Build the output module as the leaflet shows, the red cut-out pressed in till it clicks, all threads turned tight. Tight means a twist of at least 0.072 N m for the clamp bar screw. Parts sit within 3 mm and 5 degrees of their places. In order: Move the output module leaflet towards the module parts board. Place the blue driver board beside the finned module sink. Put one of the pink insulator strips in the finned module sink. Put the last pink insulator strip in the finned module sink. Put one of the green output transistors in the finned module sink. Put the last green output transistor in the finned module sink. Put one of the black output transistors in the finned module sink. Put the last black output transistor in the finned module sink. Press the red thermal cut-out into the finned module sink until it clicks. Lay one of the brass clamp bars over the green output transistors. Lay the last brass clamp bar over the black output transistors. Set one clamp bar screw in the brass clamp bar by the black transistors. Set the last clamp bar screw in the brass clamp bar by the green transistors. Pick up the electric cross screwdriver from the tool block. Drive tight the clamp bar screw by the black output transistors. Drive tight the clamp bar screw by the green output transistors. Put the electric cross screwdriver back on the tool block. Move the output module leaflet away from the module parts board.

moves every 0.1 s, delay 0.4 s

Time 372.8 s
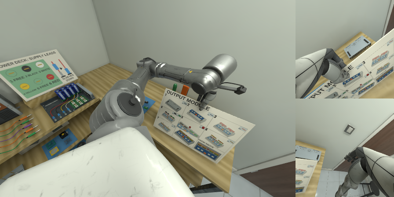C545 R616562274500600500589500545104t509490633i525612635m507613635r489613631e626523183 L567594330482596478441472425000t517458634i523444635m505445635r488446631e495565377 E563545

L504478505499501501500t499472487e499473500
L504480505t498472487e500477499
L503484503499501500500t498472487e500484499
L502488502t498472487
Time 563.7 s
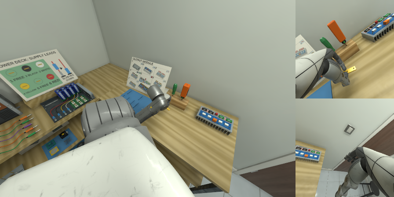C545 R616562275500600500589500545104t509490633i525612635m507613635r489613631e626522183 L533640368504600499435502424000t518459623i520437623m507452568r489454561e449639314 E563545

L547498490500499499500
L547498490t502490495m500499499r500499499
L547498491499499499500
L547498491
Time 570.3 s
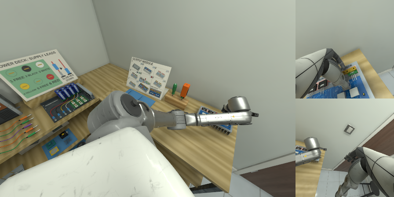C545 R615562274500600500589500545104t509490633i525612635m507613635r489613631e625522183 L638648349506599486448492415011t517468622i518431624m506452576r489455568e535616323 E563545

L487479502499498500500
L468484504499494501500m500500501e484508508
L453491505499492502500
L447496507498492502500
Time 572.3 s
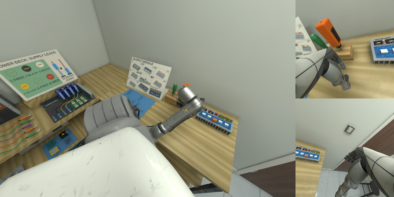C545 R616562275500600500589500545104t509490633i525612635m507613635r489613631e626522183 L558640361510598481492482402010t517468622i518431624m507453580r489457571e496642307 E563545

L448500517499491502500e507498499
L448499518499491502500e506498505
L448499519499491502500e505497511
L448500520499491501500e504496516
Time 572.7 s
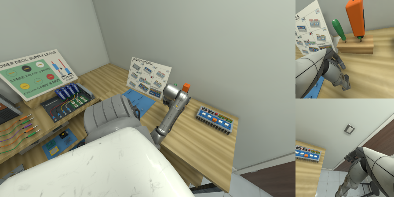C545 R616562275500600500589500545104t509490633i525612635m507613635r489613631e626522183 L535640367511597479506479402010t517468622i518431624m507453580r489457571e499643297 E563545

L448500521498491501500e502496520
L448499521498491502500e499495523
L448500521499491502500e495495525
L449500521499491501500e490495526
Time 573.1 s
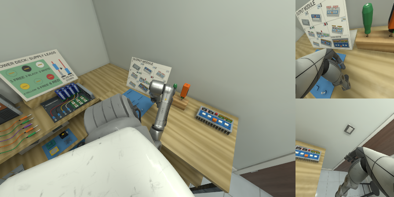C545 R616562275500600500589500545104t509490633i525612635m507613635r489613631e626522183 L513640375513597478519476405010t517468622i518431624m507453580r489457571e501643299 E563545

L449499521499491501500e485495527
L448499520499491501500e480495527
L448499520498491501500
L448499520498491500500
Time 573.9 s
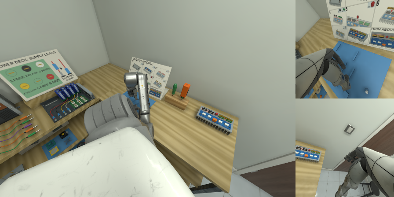C545 R616562275500600500589500545104t509490633i525612635m507613635r489613631e626522183 L470640393518595476543471415010t517468622i518431624m507453580r489457571e492638320 E563545

L450504518499491500500
L452509518500491501500
L460516514500492501500
L474522508500493500500
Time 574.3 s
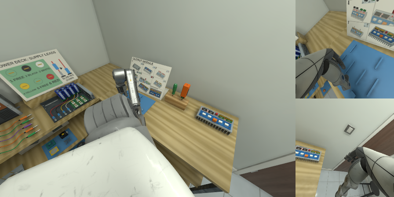C545 R616562275500600500589500545104t509490633i525612635m507613635r489613631e626522183 L448641402522595476554468422010t517468622i518431624m507453580r489457571e479634331 E563545

L486524502500495500500
L496520499
L500513498
L501505498
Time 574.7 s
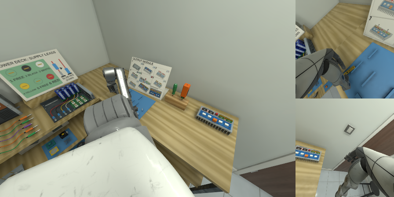C545 R616562274500600500589500545104t509490633i525612635m507613635r489613631e626522182 L429645410526594477563466430010t517468622i518431624m507453580r489457571e468630338 E563545

L500501498
hold
hold
hold
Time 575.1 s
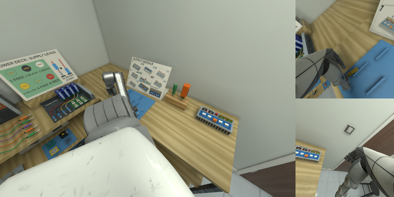C545 R616562274500600500589500545104t509490633i525612635m507613635r489613631e626522182 L425653411527594478566465433010t517468622i518431624m507453580r489457571e467631336 E563545

hold
hold
L500499498
hold
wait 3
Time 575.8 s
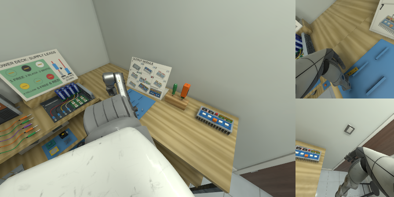C545 R616562274500600500589500545104t509490633i525612635m507613635r489613631e626522183 L426654411527594478566466433010t517468622i518431624m507453580r489457571e467631335 E563545

hold
L500498499
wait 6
L502500496505499506500t500498500i500501500
L504501494509498512500t500495499i500505499m500500498r500500499
L505502492511498514500t500499500i500501500m500501500r500499500
L504503493512498514500m500500501r500500501
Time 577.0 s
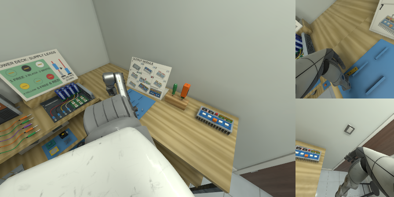C545 R616562274500600500589500545104t509490633i525612635m507613635r489613631e626522183 L426654411527594478566466433010t517468622i518431624m507453580r489457571e467631335 E563545

L503507495510498513500m500500501r500500501
L502509497508498511500
L501511499505499506500
L499511499
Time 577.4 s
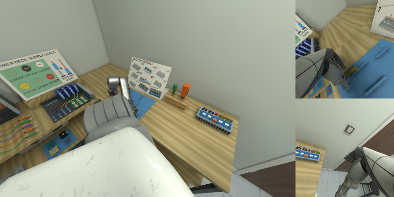C545 R616562274500600500589500545104t509490633i525612635m507613635r489613631e626522183 L427655409511599491572486432006t517465622i518433623m507453580r489456571e471637327 E563545

L499507499
hold
hold
hold
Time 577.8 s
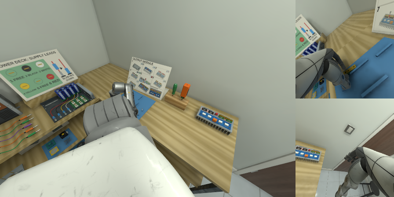C545 R616562275500600500589500545104t509490633i525612635m507613635r489613631e626522183 L427659409498600501574502433008t517467622i518432624m507453580r489457572e475641316 E563545

L500500499
Li499500500
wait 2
Lt500497500i500503500
Lt501495500i501504500
hold
Lt501495500i501505500
L500499498t501495500
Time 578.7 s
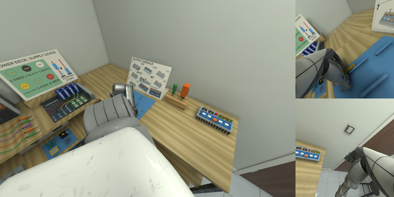C545 R616562275500600500589500545104t509490633i525612635m507613635r489613631e626522183 L427661409498600501574502433008t517466622i518432623m507453580r489457572e475642316 E563545

Lt500498500i500505500
Lt500498499i500502499r500500499
Lt501495498i501506497m500500498r500500497
Lt501491496i502509495m500500496
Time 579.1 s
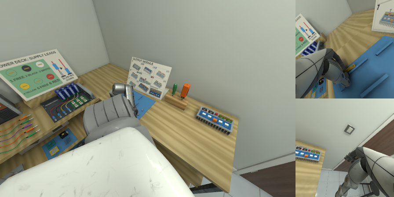C545 R616562275500600500589500545104t509490633i525612635m507613635r489613631e626522183 L427661409498600501574502433001t518461622i519435624m507453580r489457572e475642316 E563545

Lt501491497r500500497
Lt500491497i501509496m500500497r500500497
Lt501491497m500500497r500500497
L499500499t500491497m500500497r500500497
Lt501491497m500500497r500499497
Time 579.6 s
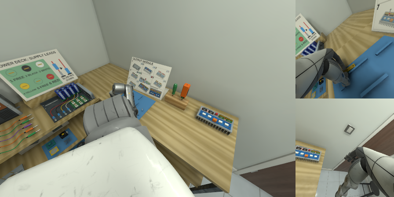C545 R616562275500600500589500545104t509490633i525612635m507613635r489613631e626522183 L427661409499600501574502433000t518459622i519436623m507453577r489457569e475642315 E563545

Lt501491497m500500497r500499497
L500499499
Lt501491497m500500497r500499497
Lt501491497m500499497
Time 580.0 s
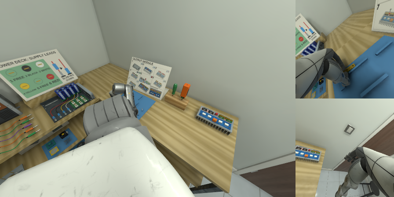C545 R616562275500600500589500545104t509490633i525612635m507613635r489613631e626522183 L427661409499600501574502433000t518459622i519436623m507453573r489456565e475642316 E563545

Lt500491497r500499498
Lt500491497m500499499r500499499
Lt500491496m500499499
L500497499t500491496r500499500
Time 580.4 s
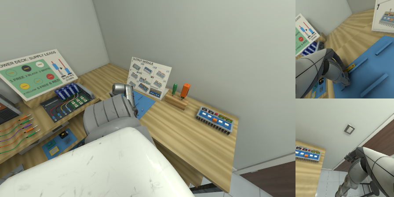C545 R616562275500600500589500545104t509490633i525612635m507613635r489613631e626522183 L427661409499600501574502433000t518459622i519436623m507453570r489455561e475642316 E563545

L500492499t500491496
L500488499t500491497
L499486499t500491497
L501481498500502500500t500491497
L504472497500504500500t500491496
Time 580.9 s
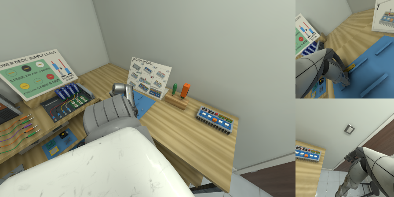C545 R616562275500600500589500545104t509490633i525612635m507613635r489613631e626522183 L427660409499600501574502433000t518459622i519436623m507451568r489454560e475642316 E563545

L513468494501507500500t500491496
L524468489501509500500t500491496
L534474485500510499500t500491496
L541483482500510499500t500491496
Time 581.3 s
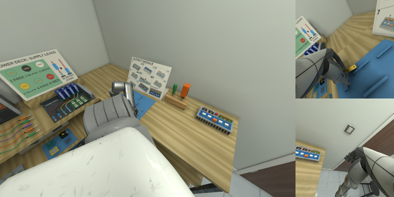C545 R616562275500600500589500545104t509490633i525612635m507613635r489613631e626522183 L427655409498600501573502432000t518459622i519437623m507451567r489453560e475641317 E563545

L544492481500510499500t500491496
L545497481499510499500t500491496
L544499481499510499500t500491496
L544500480500510499500t500491496
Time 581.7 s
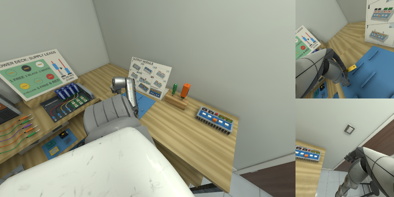C545 R616562275500600500589500545104t509490633i525612635m507613635r489613631e626522183 L437642405499600502564503423000t518459622i519437623m507451567r489453560e478641318 E563545

L545500480500511499500t500491496
L545499481500511499500t500491496
L545499481500510499500t500491496e515501477
L545499481500510499500t500491496e499504477
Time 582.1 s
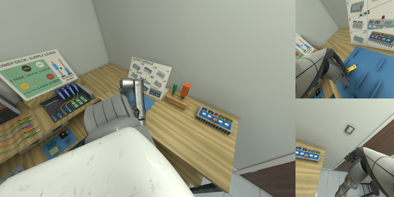C545 R616562275500600500589500545104t509490633i525612635m507613635r489613631e626522183 L456640397499600503552503415000t518459622i519437623m507451567r489453560e488643309 E563545

L544499481500510499500t500491496e484506480
L544500481500510498500t500491496e476506485
L544500481499510498500t500491496e473505490
L544500481499510498500t500491496e476503495
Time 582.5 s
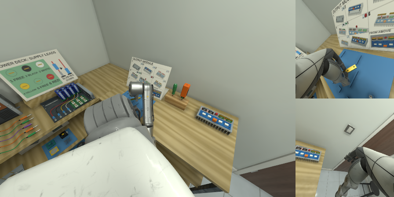C545 R616562275500600500589500545104t509490633i525612635m507613635r489613631e626522183 L475640390500600503538503408000t518459622i519437623m507451567r489453560e496644299 E563545

L544500481499511499500t500491496e491502494
L544500481500511499500t500491496e498501496
L545500482500510498500t500491496e500501499
L545500483499510498500t500491496e507500499
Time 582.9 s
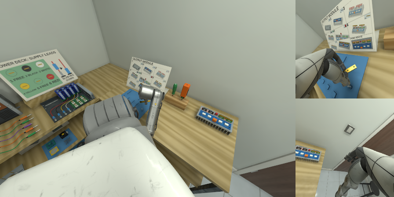C545 R616562275500600500589500545104t509490633i525612635m507613635r489613631e626522183 L495640382501600503524503403000t518459622i519437623m507451567r489453560e487646291 E563545

L546499484499510498500t500491496e507499503
L546499485500510499500t500491496e504499508
L546500487500511499500t499491496e510498507
L546500488499511498500t499491496e518497504
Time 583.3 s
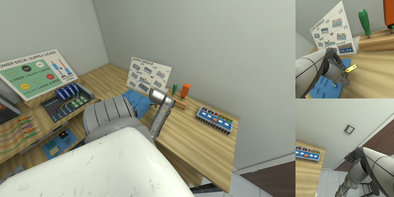C545 R616562275500600500589500545104t509490633i525612635m507613635r489613631e626522183 L514640374502600503509503400000t518459622i519437623m507451567r489453560e484647289 E563545

L547499490499510498500t499491496e522496504
L547499492500510499500t499491496e523496506
L547499493500510499500t499491496e521495510
L547499495500510498500t499491496e512494523
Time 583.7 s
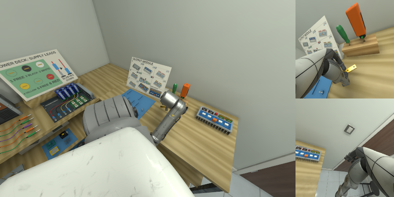C545 R616562275500600500589500545104t509490633i525612635m507613635r489613631e626522183 L535640367504600502493503400000t518459622i519437623m507451567r489453560e487646291 E563545

L548498498500510498500t499491496e503493538
L547499500500510499500t499491496e501490547
L547499502499511499500t499491496e504486548
L546499504499511498500t499491496e514485536
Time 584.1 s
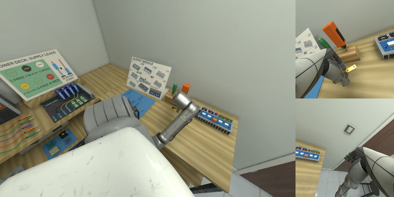C545 R616562275500600500589500545104t509490633i525612635m507613635r489613631e625522183 L555640364505600501478502402000t518459622i519437623m507451567r489453560e496644294 E563545

L546499505500510498500t499491496e523486522
L547499505500510498500t499491496e527486515
L547499505500510498500t499491496
L546499505500510498500t499491496
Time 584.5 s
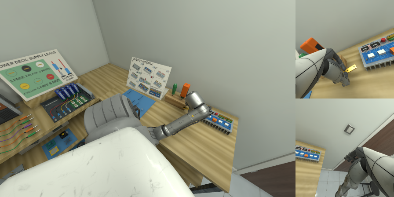C545 R616562275500600500589500545104t509490633i525612635m507613635r489613631e626522183 L577640363505600500464502407000t518459622i519437623m507451567r489453560e498640311 E563545

L542501505500509499500t499491496
L535504505500508499500t499491496
L524507503500506498500t499491496
L511510501t499491496
